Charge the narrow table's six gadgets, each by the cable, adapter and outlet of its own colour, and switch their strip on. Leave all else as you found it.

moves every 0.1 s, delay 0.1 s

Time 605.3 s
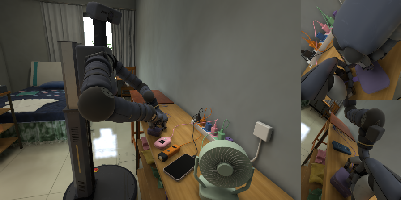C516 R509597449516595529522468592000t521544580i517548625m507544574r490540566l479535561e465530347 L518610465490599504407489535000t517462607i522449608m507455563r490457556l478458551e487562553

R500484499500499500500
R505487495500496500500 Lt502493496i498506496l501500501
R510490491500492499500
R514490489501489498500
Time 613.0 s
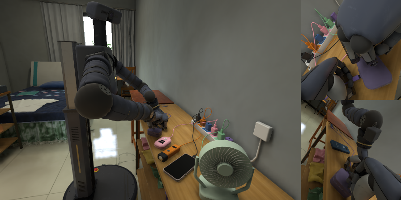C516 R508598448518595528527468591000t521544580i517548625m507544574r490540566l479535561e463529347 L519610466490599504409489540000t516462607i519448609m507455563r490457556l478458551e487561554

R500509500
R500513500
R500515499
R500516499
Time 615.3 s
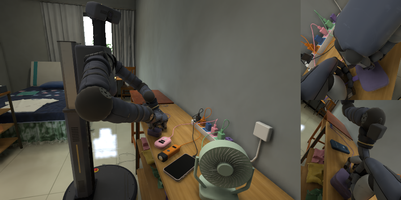C516 R509599449519594529527466590000t521544580i518544623m507544574r490540566l479535561e464530347 L518609464491599504409490539000t516462607i519448609m507455563r490457556l478458551e487561552

L500501497
R500517498 L499501496t503491495i502509494
L499501496t503489494i502510493
Lt503488493i503511492
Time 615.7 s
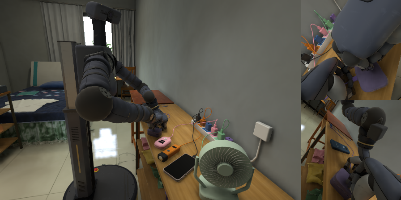C516 R509599449519594529527466590000t521544580i518544623m507544574r490540566l479535561e464530347 L518609464491599504409490539000t516462607i519448609m507455563r490457556l478458551e487562552

Lt503487492i503513491
Lt504485491i503514490
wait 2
L499500496
R500517498 L498501495
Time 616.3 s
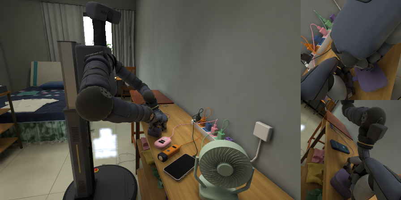C516 R509599449519594529527467590000t521544580i518543623m507544574r490540566l479535561e464530347 L518609464491599504409490539000t516462607i519448609m507455563r490457556l478458551e487562552

L498501494
R501517499e498514504 L497501493
R501517499 L497501492
R501517499 L496501492
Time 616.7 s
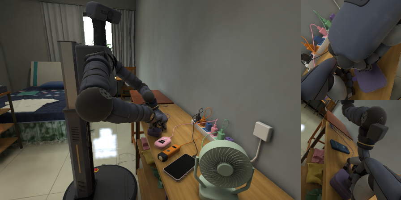C516 R509599450519594529527467591000t521544580i518541622m507544574r490540566l479535561e463532347 L517610463491599505408490539000t515462607i519448609m507455563r490457556l478458551e487562551

L496500492
R500517498 L495500491
R500517498
hold
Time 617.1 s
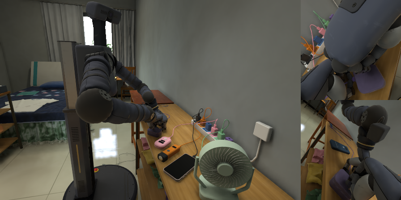C516 R509599450519594529527467591000t521544580i519540621m507544574r490540566l479535561e463532347 L517610462491599505408490539000t515462607i519448609m507455563r490457556l478458551e487562550

hold
L499500496
L501500499500500500500
L502500501
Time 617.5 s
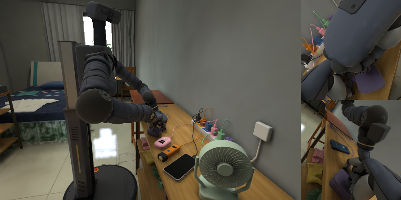C516 R509599450519594529527467591000t521544580i519539621m507544574r490540566l479535561e463532348 L517610462491599504409490539000t515462607i519448609m507455563r490457556l478458551e487562550

L503501503
L504501504
L505501504t503487492i502513491
L505501504t503486491i503514490
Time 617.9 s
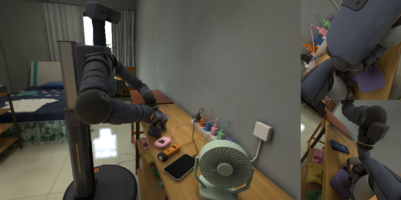C516 R509599450519594529527467591000t521544580i518541622m507544574r490540566l479535561e463533348 L517609463491599504409490539000t516462607i519449609m507455563r490457556l478458551e487562551

R501517499 Lt503485491
hold
hold
R500514498 L503501502
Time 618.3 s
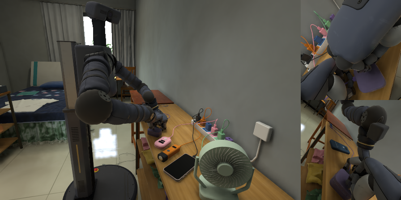C516 R509599450519594529527467590000t521544580i518542622m507544574r490540566l479535561e463533348 L517609463491599504409490539000t516462607i519449609m507455563r490457556l478458551e487562551

R499511497 Lt502492495i501506494m500500502r500501502l500501501
R499508497 L502500501500500500500t501505499i499491498m500502507r501503504l501501503
R499505497 Lt501513501i498481499m500500507r500502505l501502507
R499502497 Lt500517501i497480500m500500505r500501507l501501505
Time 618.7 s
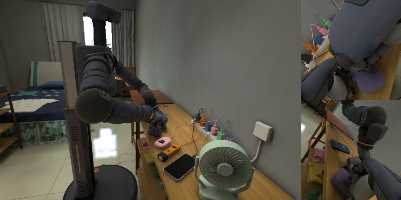C516 R509599449518594528527468591000t521544580i518546624m507544574r490540566l479535561e463531347 L518609463491599504408490539002t517466606i518441607m507457568r490460560l479460554e487562551

R499499498 Lt500513501i498486501m500500502r500500506
R499492499 Li500495500m500500505l500500502
R500485500 L500499500t500501499
R500482500 L500490501i500501500l500500502e505493501
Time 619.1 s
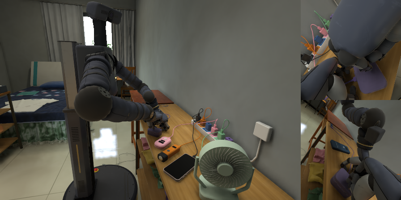C516 R508596449518595528527468591000t521544580i517548624m507544574r490540566l479535561e463530347 L518609463491599504409490539021t517478607i517428608m507457572r490460566l479460558e487562552

R500484500 L501479503
R500491500 L505472508
R500497500 L508471512l500501501
L509473514
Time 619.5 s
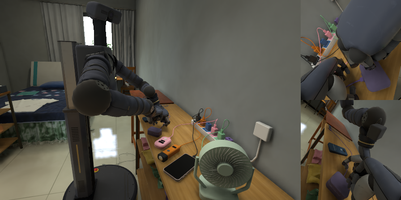C516 R508591448518595527527469591000t521544580i517548624m507544574r490540566l479535561e463526346 L519600466491600504408490539020t517478606i517429608m507456574r490460566l479460559e490558553

L507477512
L504486507
hold
L500500500
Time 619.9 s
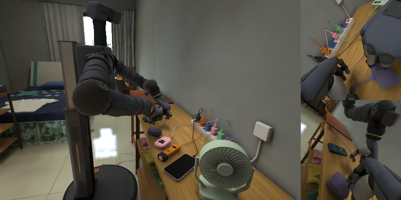C516 R508591448518595527527469591000t521544580i517548624m507544574r490540566l479535561e463526346 L521592470491599504409490539020t517478606i517429608m507456574r490460566l478461560e492554557

hold
hold
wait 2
L499500500
hold
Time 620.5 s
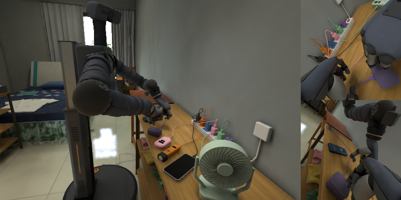C516 R508591448518595527527469591000t521544580i517548624m507544574r490540566l479535561e463526346 L521592470491599504409490539020t517478606i517429608m507456574r490460566l478461560e492554557

hold
hold
R500492501498497501500 L499488510
R499484502497494502500 L498475522500501500500e502486521
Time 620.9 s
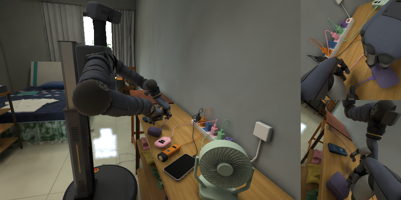C516 R508590448517595527526470592000t521544580i517548624m507544574r490540566l479535561e463525346 L521590471491599504409490539020t517478606i517429608m507456574r490460566l478461560e492553558

R499480502496493503500 L496470534499503499500e498482534
R498480503496493503500 L494473542499505499500
R498480503496492503500 L493475547499506500500
R498483502496493503500 L493477547500507500500
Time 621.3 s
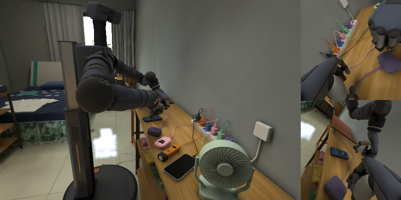C516 R507581449510597523517476596000t521544580i517548624m507544574r490540566l479535561e465524346 L519578488492600503411492545020t517478606i517429608m507456574r490460566l478461560e488546575

R499490501498496502500 L494480540500506499500
L496485531500505500500
L498492517
L499497506500501500500
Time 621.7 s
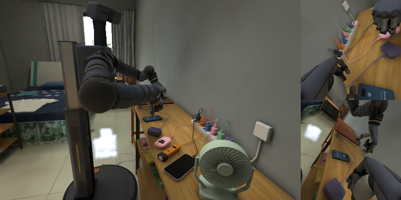C516 R507579450508597521514478597000t521544580i517548624m507544574r490540566l479535561e466524346 L517572501493600504414492551020t517478606i517429608m507456574r490460566l478461560e481542587

hold
hold
R500500500i500501500
Rt499500508i499509502
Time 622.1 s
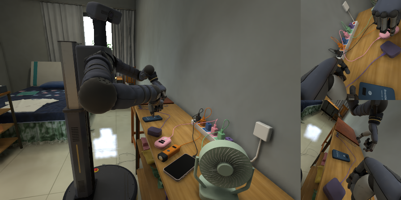C516 R507579449508597521514478597000t521544580i517548624m507544574r490540566l479535561e466524346 L517571501494600504415493551020t517478606i517429608m507456574r490460566l478461560e480541589

Rt498491529i498528504
Rt495467543i497546502l500501499
Rt495449535i499548498l500503499
Rt496454516i500533495l501502500
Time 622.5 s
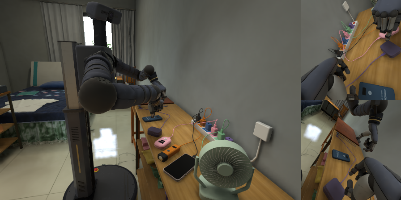C516 R507579449508597521514478597034t517518623i514591628m507544574r490540566l479536560e466524346 L517571501494600504415493551020t517478606i517429608m507456574r490460566l478461560e480541589

Rt498470500i501515496
Rl500501500
Rl500501500
hold
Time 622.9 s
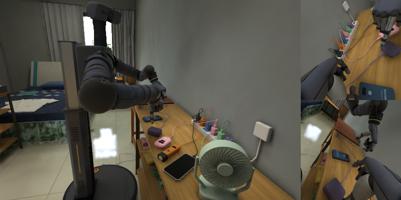C516 R507579449508597521514478597072t515488623i515606624m507544574r490540566l479538560e466524346 L517571501494600504415493551020t517478606i517429608m507456574r490460566l478461560e480541589

Rl500501500
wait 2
R498499516499498501500t500509502i500490502l500501499 L496493514500502500500t500496500i500504500
R496497534498497502500t500515501i499483499 L491485530499504500500t501495500i501505500
R494495547497496502500t500516499i499484497 L487478542499506499500i501505500
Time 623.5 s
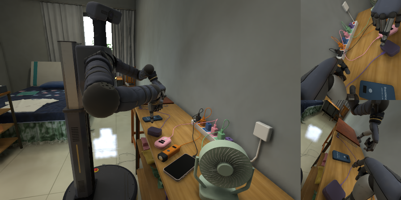C516 R506579454506598521512479597065t515492624i515600625m507544574r490540566l478539560e468527347 L516569505494600504416493553018t517476606i517430608m507456574r490460566l478461560e479540591

R493495552496496502500t500512495i500487490 L485476547499507499500i500504500e458473540
R492495553496495502500t500510489i501488484 L484475549499508499500
R492495552497495503500t501511485i502489487 L484475548499508500500t500498500
R492495552497495503500t501510487i501490492 L484476548499508500500t499501500i500502499
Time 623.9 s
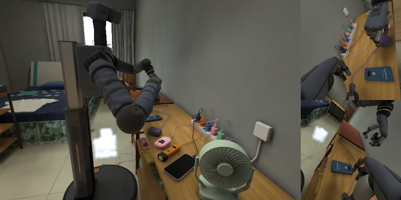C516 R503577475502599516506484599037t515510617i515579612m507544574r490540566l478539559e485549365 L509559525496600503422495562012t518473606i517435608m507456574r490460566l478461560e461530607

R492496553497496503500t501512492i501490498 L483478548499508499500t500494498i501508497m500500498r500500498l501499498
R491497553497496502500t501510497i501488500 L482481549499507499500t500499499i500502499m499500500r499500500l501500499
R491498552497496502500t501512499i501490500 L481484549499506500500t501493498i501506498m500500498r500500498l500499498
R492501550498496502500i501495500 L480486548499506500500t500502502i499495502m500500501r500500501l500500501
